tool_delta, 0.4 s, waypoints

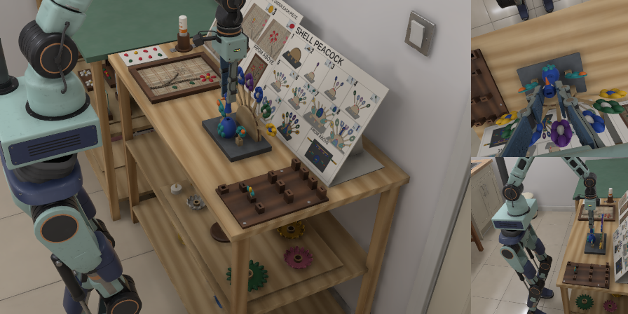R 1 909 1473, 1 100 0, -44 1 90, 24. Base. Camera 1066, 1 61 79, 100 -2 0

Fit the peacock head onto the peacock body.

R499503509505499500476
